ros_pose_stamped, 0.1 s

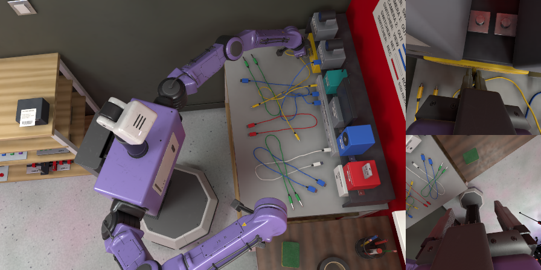R 485 -119 438, 1 0 -100, 0 -100 0, 94. L 500 777 38, 43 29 -86, 37 -92 -13, 10. Base. Camera 423 -267 1528, -17 32 -93, 95 31 -7
right_pose: {position: {x: 0.4846, y: -0.1191, z: 0.4378}, orientation: {x: -1.000, y: 0.001, z: -0.003, w: 0.002}}
right_gripper: {position: 0.0940}
left_pose: {position: {x: 0.5005, y: 0.7769, z: 0.0381}, orientation: {x: -0.949, y: -0.164, z: -0.245, w: 0.111}}
left_gripper: {position: 0.0097}
base: {forward: 0.0000, left: 0.0000, turn_left: 0.000}

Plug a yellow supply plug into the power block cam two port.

right_pose: {position: {x: 0.4829, y: -0.1193, z: 0.4386}, orientation: {x: -1.000, y: 0.001, z: -0.003, w: 0.002}}
left_pose: {position: {x: 0.5205, y: 0.7860, z: 0.0369}, orientation: {x: -0.944, y: -0.168, z: -0.259, w: 0.116}}
left_gripper: {position: 0.0000}
base: {forward: -0.0001, left: 0.0000, turn_left: 0.000}
